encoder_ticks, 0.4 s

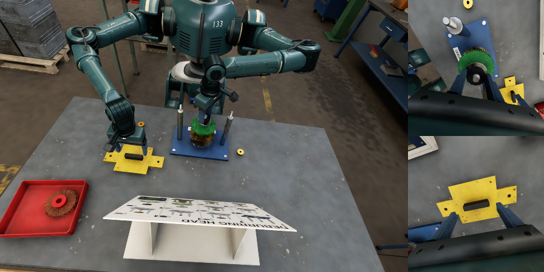R joints 91 34 -103 77 -86 78 -137, 546 -201 73, -1 0 -100, 0 -100 0, 89. L joints 105 25 -100 104 -78 83 -44, 419 57 173, 0 0 -100, 86 -51 0, 41. Torso joints 428. Base. Camera 949 25 713, -63 5 -78, -7 99 12
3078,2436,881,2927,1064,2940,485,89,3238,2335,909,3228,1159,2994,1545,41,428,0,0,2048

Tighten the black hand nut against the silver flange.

3076,2436,880,2927,1062,2937,486,89,3206,2338,943,3229,1135,3021,980,29,431,0,0,2048
